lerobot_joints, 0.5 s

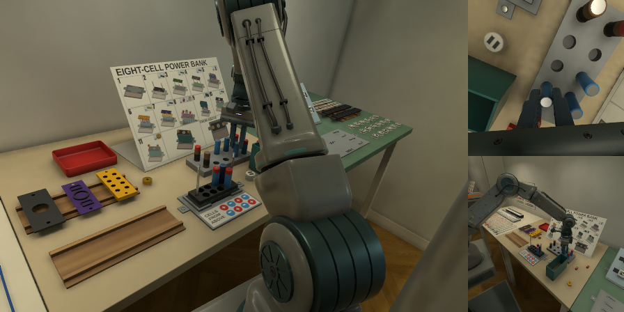R joints 12 46 -26 83 23 56 8, 582 -283 869, 0 0 -100, 79 62 0, 17. Torso joints 470. Camera -66 250 1282, 68 -55 -48, -58 -81 12
{"j1.pos": 12.0, "j2.pos": 46.4, "j3.pos": -26.3, "j4.pos": 82.7, "j5.pos": 22.7, "j6.pos": 56.2, "j7.pos": 8.2, "grip.pos": 16, "t1.pos": 470.4}

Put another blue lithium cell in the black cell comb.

{"j1.pos": 10.7, "j2.pos": 42.3, "j3.pos": -27.3, "j4.pos": 82.4, "j5.pos": 20.7, "j6.pos": 60.5, "j7.pos": 9.3, "grip.pos": 0, "t1.pos": 470.5}
